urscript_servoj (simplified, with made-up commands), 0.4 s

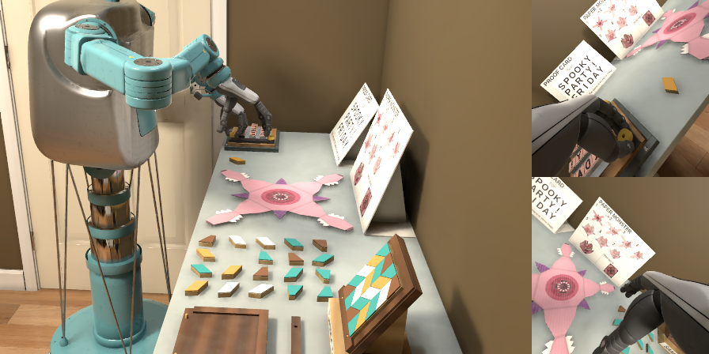R joints 88 54 -84 137 50 -88 82, 419 -182 257, 0 0 -100, 100 0 0, 96, tips 15 -12 123, 21 106 124, 4 106 125. L joints -26 39 19 121 45 -57 -3, 337 393 57, 0 0 -100, -99 16 0, 18, tips 16 -30 124, 24 -62 125, 6 -63 124. Torso joints 362. Base. Camera 534 -1653 733, -3 92 -38, 100 5 3
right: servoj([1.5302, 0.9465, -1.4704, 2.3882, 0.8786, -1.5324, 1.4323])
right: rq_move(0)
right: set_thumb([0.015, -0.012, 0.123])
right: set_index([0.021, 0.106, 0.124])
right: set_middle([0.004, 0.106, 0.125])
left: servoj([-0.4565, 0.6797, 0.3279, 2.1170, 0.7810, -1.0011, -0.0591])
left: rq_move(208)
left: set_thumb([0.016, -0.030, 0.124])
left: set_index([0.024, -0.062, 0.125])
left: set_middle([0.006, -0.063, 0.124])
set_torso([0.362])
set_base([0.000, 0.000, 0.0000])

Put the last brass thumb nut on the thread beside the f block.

left: servoj([-0.4546, 0.6767, 0.3218, 2.1087, 0.7775, -0.9932, -0.0636])
left: rq_move(248)
left: set_thumb([0.017, -0.043, 0.120])
left: set_index([0.022, -0.054, 0.124])
left: set_middle([0.006, -0.059, 0.123])
set_base([0.000, 0.000, -0.0002])
